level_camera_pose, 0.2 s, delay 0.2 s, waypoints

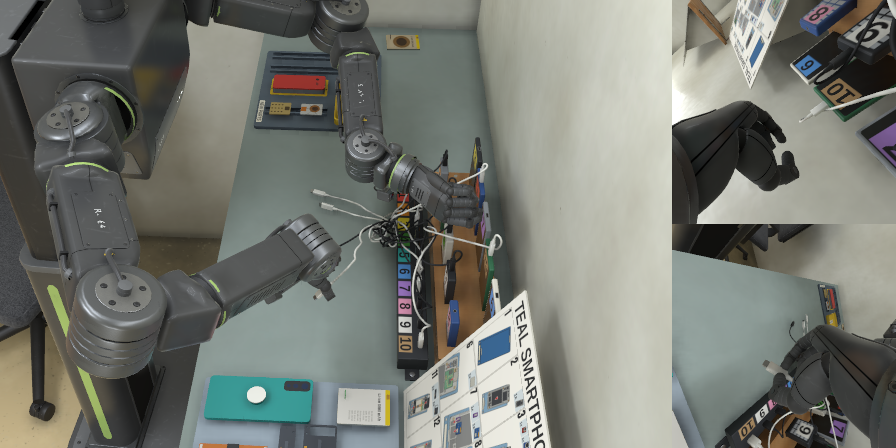R -10 953 806, 39 92 -1, -35 16 92, 1, tips 16 28 91, 15 47 92, 5 38 53, -9 36 47, -18 35 43. L 234 875 915, 98 14 12, -12 1 99, 6, tips 14 -26 90, 15 -53 92, 5 -37 62, -9 -34 55, -18 -32 50. Base. Camera 1109, 0 71 71, 100 0 0
R498738452539592499465516592001t500500500i500500500m500500500r500500500l500500500 L559719479598514512488501599006t500500500i500500500m500500500r500500500l500500500 B500500500

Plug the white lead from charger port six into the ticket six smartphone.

R513730451566575501482514597000t501511494i502490493m500500501r500499501l501499501 L558719479598514512487500599006t500501500i500500499r500500499l501500499 B500501500
